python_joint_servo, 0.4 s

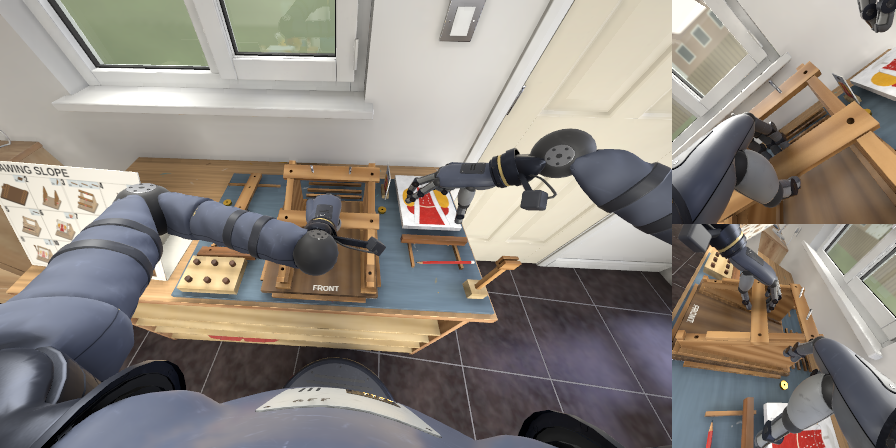R joints 79 64 -77 111 106 -53 -28, 494 -181 992, 5 13 -99, 37 92 14, 96, tips 15 -12 123, 24 106 124, 7 107 125, -10 40 66, -22 39 60. L joints 72 29 -96 130 7 -102 98, 484 54 931, 43 3 -90, -90 -4 -43, 35, tips 15 -22 124, 21 -72 125, 5 -73 125, -13 -73 122, -27 -70 109. Torso joints 673. Base. Head 6 52. Camera 124 8 1378, 61 6 -79, 11 -99 0
right.servo_j([1.381, 1.123, -1.347, 1.929, 1.853, -0.932, -0.491])
right.gripper.move(0.096)
right.move_thumb(0.015, -0.012, 0.123)
right.move_index(0.024, 0.106, 0.124)
right.move_middle(0.007, 0.107, 0.125)
right.move_ring(-0.010, 0.040, 0.066)
right.move_little(-0.022, 0.039, 0.060)
left.servo_j([1.249, 0.504, -1.683, 2.262, 0.117, -1.787, 1.704])
left.gripper.move(0.035)
left.move_thumb(0.015, -0.022, 0.124)
left.move_index(0.021, -0.072, 0.125)
left.move_middle(0.005, -0.073, 0.125)
left.move_ring(-0.013, -0.073, 0.122)
left.move_little(-0.027, -0.070, 0.109)
torso.move(0.673)
base.move(0.000, 0.000, 0.000)
head.move(0.105, 0.909)

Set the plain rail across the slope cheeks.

right.move_thumb(0.016, -0.013, 0.123)
right.move_ring(-0.010, 0.041, 0.066)
right.move_little(-0.021, 0.039, 0.060)
left.servo_j([1.249, 0.504, -1.680, 2.264, 0.123, -1.789, 1.701])
left.gripper.move(0.038)
left.move_thumb(0.015, -0.019, 0.124)
left.move_index(0.021, -0.075, 0.125)
left.move_middle(0.004, -0.075, 0.125)
left.move_ring(-0.013, -0.075, 0.122)
left.move_little(-0.027, -0.072, 0.109)
